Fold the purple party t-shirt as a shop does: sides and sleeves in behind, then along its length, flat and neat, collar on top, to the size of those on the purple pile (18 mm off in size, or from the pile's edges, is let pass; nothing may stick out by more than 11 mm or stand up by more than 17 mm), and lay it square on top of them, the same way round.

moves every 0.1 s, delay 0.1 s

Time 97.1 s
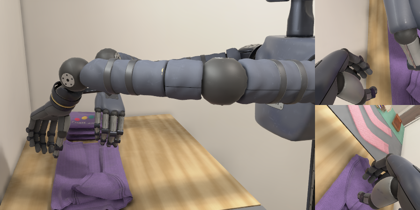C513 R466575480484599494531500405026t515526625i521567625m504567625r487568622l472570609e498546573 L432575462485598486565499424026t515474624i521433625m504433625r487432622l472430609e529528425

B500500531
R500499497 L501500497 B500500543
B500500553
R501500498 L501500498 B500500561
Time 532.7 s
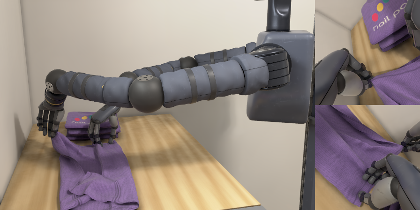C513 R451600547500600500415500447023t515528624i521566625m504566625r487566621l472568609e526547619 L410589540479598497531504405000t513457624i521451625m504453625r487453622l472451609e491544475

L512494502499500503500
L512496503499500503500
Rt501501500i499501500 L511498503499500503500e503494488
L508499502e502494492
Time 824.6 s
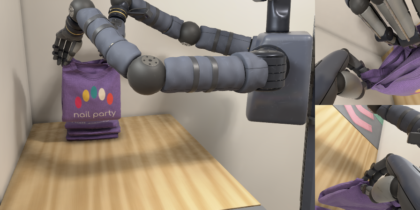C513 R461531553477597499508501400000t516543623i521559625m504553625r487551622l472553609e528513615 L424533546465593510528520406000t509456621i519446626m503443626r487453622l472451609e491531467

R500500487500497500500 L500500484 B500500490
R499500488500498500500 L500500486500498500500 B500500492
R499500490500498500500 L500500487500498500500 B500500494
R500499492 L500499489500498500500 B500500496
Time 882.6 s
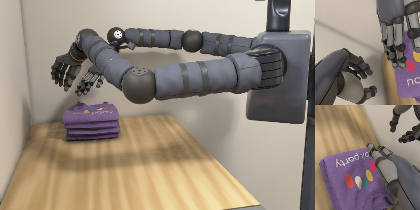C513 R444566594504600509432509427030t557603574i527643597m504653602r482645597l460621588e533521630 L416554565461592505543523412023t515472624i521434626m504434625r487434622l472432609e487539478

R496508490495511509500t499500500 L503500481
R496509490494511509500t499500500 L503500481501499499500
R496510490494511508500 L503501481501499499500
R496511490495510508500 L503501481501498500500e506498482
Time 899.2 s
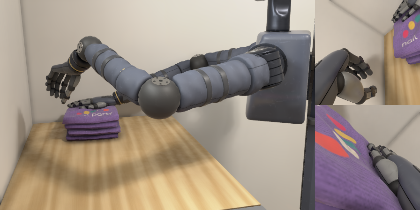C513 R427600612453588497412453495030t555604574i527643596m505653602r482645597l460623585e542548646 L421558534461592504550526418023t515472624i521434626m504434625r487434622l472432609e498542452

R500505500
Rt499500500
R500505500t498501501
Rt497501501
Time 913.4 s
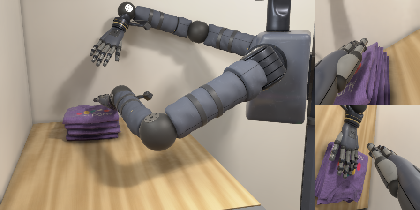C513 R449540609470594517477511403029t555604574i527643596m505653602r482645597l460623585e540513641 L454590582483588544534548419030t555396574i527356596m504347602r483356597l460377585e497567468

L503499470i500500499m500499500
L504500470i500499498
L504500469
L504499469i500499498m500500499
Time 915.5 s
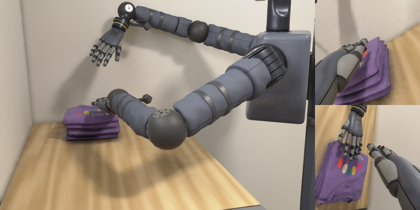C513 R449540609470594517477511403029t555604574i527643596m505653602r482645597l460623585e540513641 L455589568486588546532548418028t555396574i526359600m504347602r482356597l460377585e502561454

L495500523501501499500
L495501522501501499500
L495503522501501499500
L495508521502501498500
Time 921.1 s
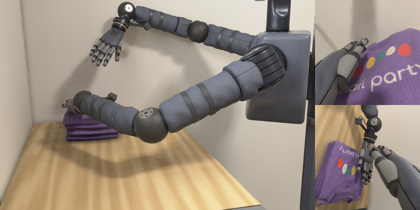C513 R449540609470594517477511403029t555604574i527643596m505653602r482645597l460623585e540513641 L425591581490586550541549423029t557396574i527357597m505348605r482355598l460379588e493566481

Lt499500500
Lt499500500
Lt499500500
Ll500501501
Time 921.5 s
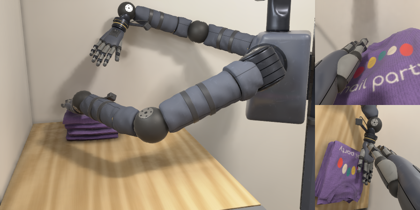C513 R449540609470594517477511403029t555604574i527643596m505653602r482645597l460623585e540513641 L425591581490586550541549423029t556396574i527357597m505348605r482355598l460379588e493566481

L500502500l500498497
L500508500
L499514501501499500500
L499516502
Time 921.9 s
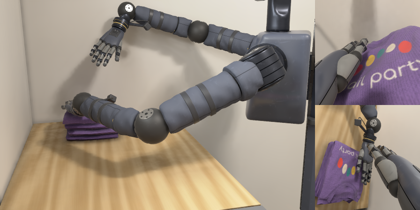C513 R449540609470594517477511403029t555604574i527643596m505653602r482645597l460623585e540513641 L425593581490586550541549423029t556396574i527357597m505348605r482355598l461380588e493567482

L500514502
L500508501
hold
L500500500
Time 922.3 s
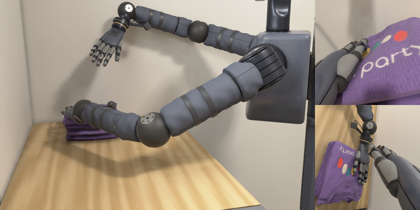C513 R449540609470594517477511403029t555604574i527643596m505653602r482645597l460623585e540513641 L425598582489586550541550424029t556396574i527357597m505348605r482355598l461379588e494570483

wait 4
L501500500
L501502500
L501505500
L500506501
L500506501
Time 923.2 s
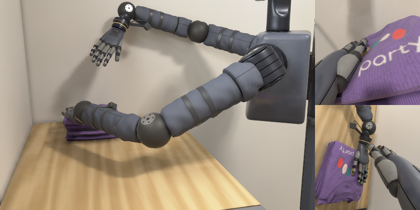C513 R449540609470594517477511403029t555604574i527643596m505653602r482645597l460623585e540513641 L425599582489586550541550424029t556396574i527357597m504348604r482355598l461379588e495571483

L501506501
L501506500m500497496l500501500
Lm500497495l499498496
L501504501l499497495
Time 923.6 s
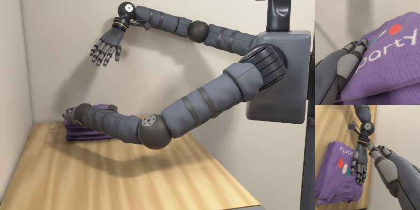C513 R449540609470594517477511403029t555604574i527643596m505653602r482645597l460623585e540513641 L425601582489586550541550424029t555396574i527357597m504347603r483355598l461380589e495572484

L501505501m500497495l499496493
L501505501m500497495l499497494
L501506501m500497494l500499497
Lm500497493l499499496
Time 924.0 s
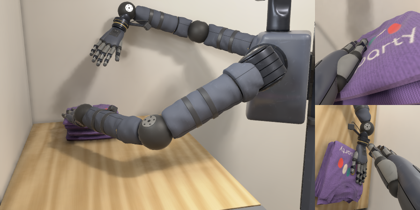C513 R449540609469594517477511403029t555604574i527643596m505653602r482645597l460623585e540513641 L425602582489586551541550424030t555396574i527357597m504346602r483355598l460377586e495572484

L501506501m500496492l499498495
L501507501m500498495l499497493
Lm500502503l500499498
Lm500505508l500499500
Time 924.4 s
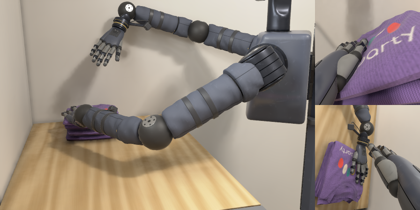C513 R450540609469594517477511403029t555604574i527643596m505653602r482645597l460623585e540513641 L425602582489586550541550424032t555396574i527356597m504342595r483355597l459375580e495572484

Ll500500502
Lm500502503l500500502
Ll501503504
Ll501503504
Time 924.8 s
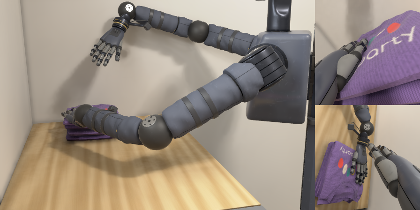C513 R450540609469594517477511403029t555604574i527643596m505653602r482645597l460623585e540513641 L425602582489586550541550424030t555396574i527356597m504347602r483355597l459374582e495572484

Ll501503503
L500501501t499500500i500501500l501502502
L500494500r499501501
L499485500499501501500t498499500
L499477499499501502500t498499500i500499500l499499499
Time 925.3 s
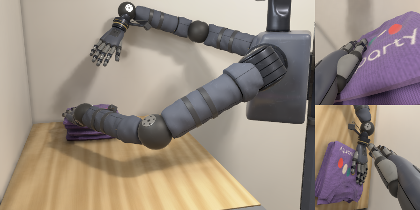C513 R449540609470594517477511403029t555604574i527643596m505653602r482645597l460623585e540513641 L425601582489586550541550424029t554396574i527357597m504347602r482355597l461379586e495572484

L502473493497499502500t500499500
L506473485495498501500t502500500r501500499
L511476476494498500500
L514479469494498500500t501501500
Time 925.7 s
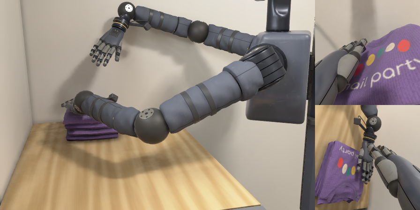C513 R449540609470594517477511403029t555604574i527643596m505653602r482645597l460623585e540513641 L426591579487588546541547422029t554395574i527356597m504347602r482356598l460378585e493565479

L515482467494498499500t501501500r500499500
L516483469494497499500t501500500
L516484471494497498500e507482470
L516485471494497498500
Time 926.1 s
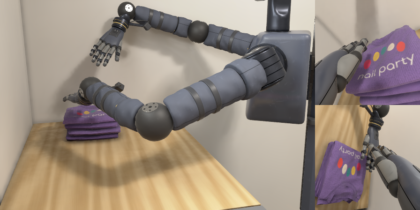C513 R449540609470594517477511403029t555604574i527643596m505653602r482645597l460623585e540513641 L432582565486592537544540420030t556396574i527356597m504347602r482355597l460378585e496559464

L516485471494497498500t499500500
L517486471494497498500
L517486471494497498500
L518487471494496497500
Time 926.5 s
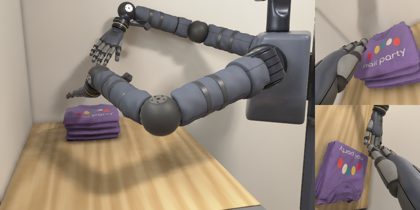C513 R449540609470594517477511403029t555604574i527643596m505653602r482645597l460623585e540513641 L439576552486595528549531419029t555396574i527356597m504347602r482355597l460378585e500552453

L519489471494496497500
L519490471494497498500
L517491474495497498500
L515493478496497498500
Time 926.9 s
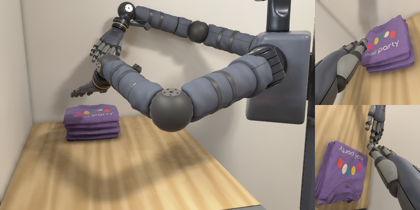C513 R449540609470594517477511403029t555604574i527643596m505653602r482645597l460623585e540513641 L448571539488597519555523419029t555396574i527356597m504347602r482355597l460378585e506546443

L512496484497498498500
L508497489498499499500
L504498494
L501500498499500500500
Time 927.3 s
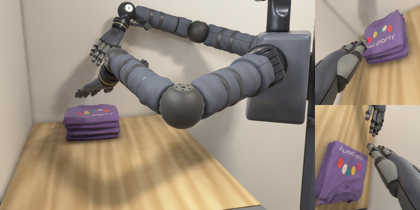C513 R449540609470594517477511403029t555604574i527643596m505653602r482645597l460623585e540513641 L453569532490598515558518421029t555396574i527356597m504347602r482355597l460378585e510543437

hold
hold
R501498495500502499500 L501495496500498500500
R501496488499504499500 L503489491500496500500
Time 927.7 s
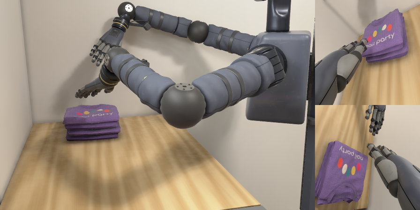C513 R449540609470594517477511403029t555604574i527643596m505653602r482645597l460623585e540513641 L453569531490598514558517420029t555396574i527356597m504347602r482355597l460378585e511543437

R502494480498506498500 L505482486500494501500
R504493475497509498500e501491497 L507479482500492502500
R506493471496511498500 L507477479500490502500
R509494469496512497500 L508478478500489501500
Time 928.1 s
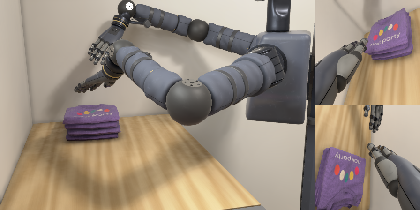C513 R450538601474595518469509405029t555604574i527643596m505653602r482645597l460623585e539510639 L455563525487598513564518426029t555396574i527356597m504347602r482355597l460378585e514540433

R511496468496512497500 L508483479500490501500
R513498468497511498500 L508488480501492501500
R516499469497510499500 L508491480501494501500
R519500470497510499500e507487503 L508492481502494501500
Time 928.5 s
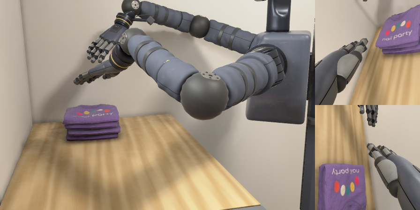C513 R455536588481597517453506412029t555604574i527643596m505653602r482645597l460623585e540507639 L458555516483598511574520436029t555396574i527356597m504347602r482355597l460378585e522535428

R522500472497511499500e508485503 L507493483502494500500
R524500473497510499500e508484502 L506494484502494500500
R523500476498509499500 L506496486502495501500
R521500480498508499500 L505498489501496501500
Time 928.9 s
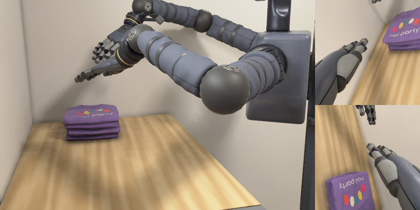C513 R465537575484598516440503420029t555604574i527643596m505653602r482645597l460623585e544501640 L461552508481597513580523444029t555396574i527356597m504347602r482355597l460378585e531531423

R516500485498506500500 L504499493501497500500
R511499491499504500500 L502500496501498500500
R505500496
R502500499
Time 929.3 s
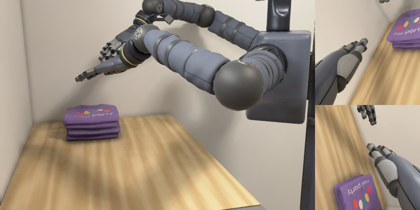C513 R472536568486598515433502426029t555604574i527643596m505653602r482645597l460623585e546496640 L463551505480597514582525448029t555396574i527356597m504347602r482355597l460378585e536529420

L500500500
hold
hold
Lt511507504i499505505m500502502r500501500
Lt523532520i497516515m500512511r501506506l501501501
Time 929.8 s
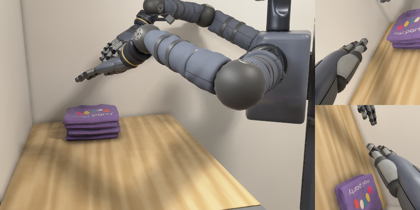C513 R472537568486598515433502426029t555604574i527643596m505653602r482645597l460623585e546496640 L463551505480597514582525448030t556396574i527357597m504347602r482355598l460378585e536529420

Lt513562538i496525520m500526517r502512511l504504506
Lt479584544i496530520m500533518r503521516l508511512
Lt442583528m500528511r504525516l509513513
Lt451550512i498512506m500519506l507513510
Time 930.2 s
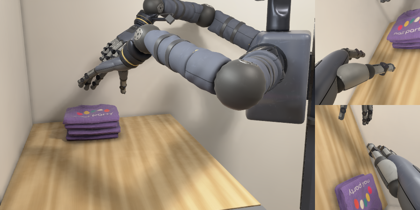C513 R472537568486598515433502426029t555604574i527643596m505653602r482645597l460623585e546496640 L463551505480597514582525448074t561471620i522386621m504379622r485373613l466385594e536529420

Lt468527499m500511502r502515506l504507505
Lt489511497
Rt501500500i500500501 Lt494506498l501501501
Rt511492505i499495506m500498503r500499501
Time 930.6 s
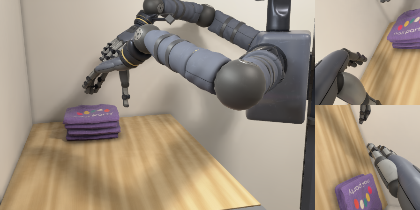C513 R472537568486598515433502426029t555604574i527644596m505653602r482645597l460623585e546496640 L463551505480597514582525448096t517511623i521394624m504393625r488392621l471395602e536529420

Rt522469519i497485515m499487512r501494506l500499502
Rt514440537i495472522m499475517r503484514l503497505
Rt481418543i496471519m499468517r504473519l507491511
Rt444417530i497482511m500471511r504471516l510484515
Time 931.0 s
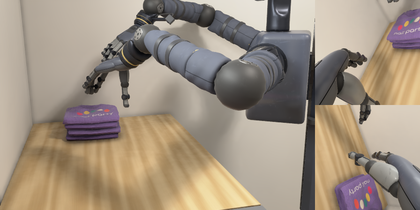C513 R472537568486598515433502426052t576560603i523622616m504633617r484633608l462621588e546496640 L463551505480597514582525448096t515512623i521394624m504393625r488393621l472395602e536529420

Rt449448513i499489505m500479506l507489510
Rt467472499m500489502r501490504
Rt486488497l502496503
hold
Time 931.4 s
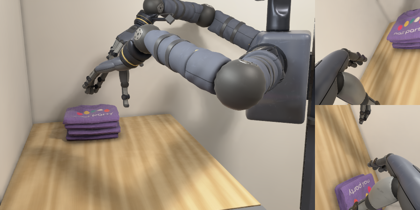C513 R472537568486598515433502426096t519492624i521604625m504607625r487608621l471606601e546496640 L463551505480597514582525448096t515512623i521394624m504393625r488393621l472395602e536529420

hold
hold
hold
hold
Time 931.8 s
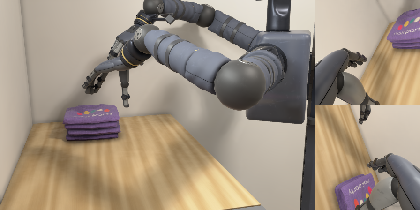C513 R472537568486598515433502426096t515488623i521604625m504606625r487607622l472604602e546496640 L463551505480597514582525448096t515512623i521394624m504393625r488393621l472395602e536529420

hold
hold
hold
hold
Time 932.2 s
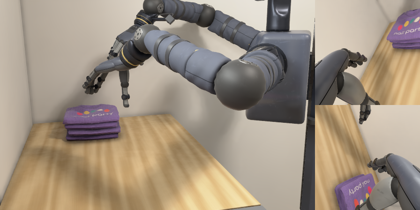C513 R472537568486598515433502426096t515488623i521604625m504606625r487607622l472605602e546496640 L463551505480597514582525448096t515512623i521394624m504393625r488393621l472395602e536529420

done
